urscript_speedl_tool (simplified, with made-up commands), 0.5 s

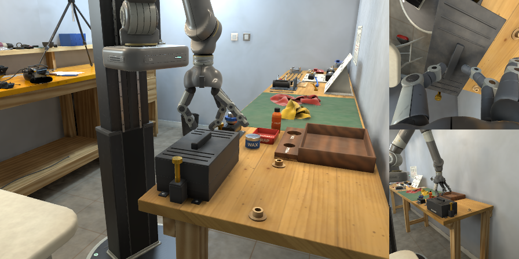R 24 271 910, 0 100 0, 100 0 -8, 34, tips 0 -30 176, 30 122 159, 0 27 178, -30 124 157. Base. Camera 440, 0 30 95, 100 0 0

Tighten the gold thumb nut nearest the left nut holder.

speedl(in_tool([0.093, 0.034, 0.000, 0.01, 0.00, -1.90]), a=5)
rq_move(198)
set_thumb([0.000, 0.000, 0.000])
set_index([0.000, 0.000, 0.000])
set_middle([0.000, 0.000, 0.000])
set_ring([0.000, 0.000, 0.000])
set_base([0.000, 0.000, 0.000])
